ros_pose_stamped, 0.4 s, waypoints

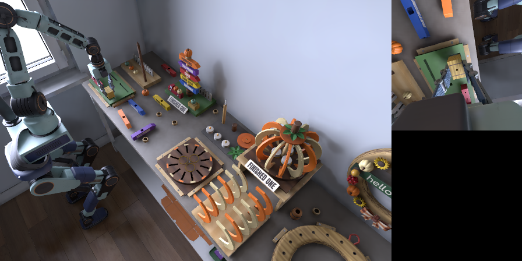R 390 56 71, 0 1 -100, -100 0 0, 34. Base. Camera 90 -1091 1053, 39 49 -78, 77 -64 -1
pose: {position: {x: 0.3897, y: 0.0563, z: 0.0711}, orientation: {x: -0.708, y: 0.706, z: 0.002, w: 0.002}}
gripper: {position: 0.0344}
base: {forward: 0.0000, left: 0.0000, turn_left: 0.000}

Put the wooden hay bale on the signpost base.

pose: {position: {x: 0.3894, y: 0.0558, z: 0.0611}, orientation: {x: -0.708, y: 0.706, z: -0.002, w: 0.002}}
gripper: {position: 0.0227}
base: {forward: 0.0000, left: 0.0002, turn_left: 0.000}
